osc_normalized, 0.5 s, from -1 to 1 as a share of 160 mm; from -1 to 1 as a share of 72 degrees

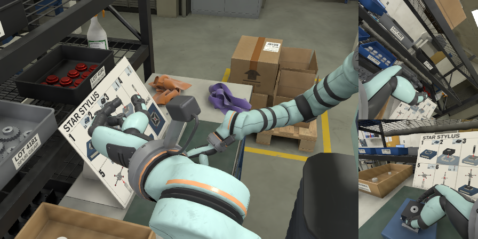R 456 -14 933, -1 70 -72, 100 0 -1, 25, tips 13 13 105, 13 64 105, 5 38 52. L 462 308 1400, 23 -97 2, -95 -23 20, 6, tips 13 -26 104, 13 -52 105, 5 -37 63. Base. Camera 284 649 1649, 24 -77 -59, -96 -28 -2

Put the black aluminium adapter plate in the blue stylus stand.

[0.003, 0.002, -0.063, -0.002, -0.006, 0.007, 0.75, 0.000, 0.000, 0.000, 0.000, 0.000, 0.000, 0.000, 0.000, 0.000, 0.000, 0.000, 0.000, 0.000, 0.000, 0.000, 0.85, 0.000, 0.000, 0.000, 0.000, 0.000, 0.000, 0.000, 0.000, 0.000, 0.000, 0.000, 0.000]
